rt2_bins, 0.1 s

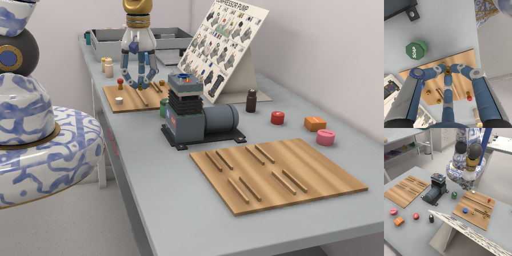R 348 202 81, 1 1 -100, -67 74 0, 12, tips 0 -14 146, 12 7 146, -13 8 146. Base. Camera 167 -825 406, 28 87 -40, 96 -29 3

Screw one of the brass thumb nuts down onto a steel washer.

0 132 114 140 128 128 141 255 128 128 128 128 128 128 128 128 128 128 128 128
